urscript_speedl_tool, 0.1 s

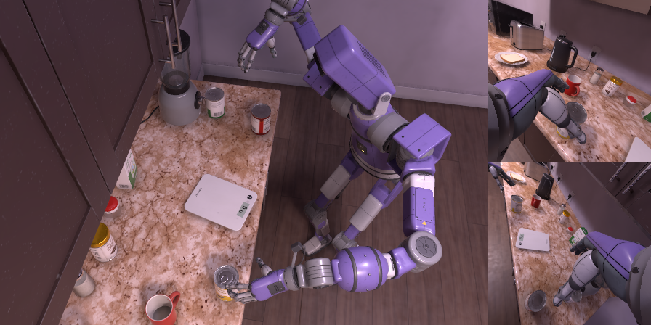R 52 991 1132, 0 100 0, -82 0 -58, 96, tips 15 -12 123, 21 106 124, 4 106 125, -13 107 122. L 1 1203 489, -57 61 55, 71 2 71, 96, tips 15 12 123, 21 -106 124, 4 -106 125, -13 -107 122. Camera 1377, 0 81 59, 100 0 0

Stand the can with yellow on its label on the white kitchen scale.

speedl(in_tool([0.000, 0.000, 0.000, 0.00, 0.00, 0.00]), a=5) # right
rq_move(0) # right
set_thumb([0.000, 0.000, 0.000]) # right
set_index([0.000, 0.000, 0.000]) # right
set_middle([0.000, 0.000, 0.000]) # right
set_ring([0.000, 0.000, 0.000]) # right
speedl(in_tool([-0.217, -0.053, 0.035, 0.07, 0.56, -0.14]), a=5) # left
rq_move(0) # left
set_thumb([0.000, 0.000, 0.000]) # left
set_index([0.000, 0.000, 0.000]) # left
set_middle([0.000, 0.000, 0.000]) # left
set_ring([0.000, 0.000, 0.000]) # left
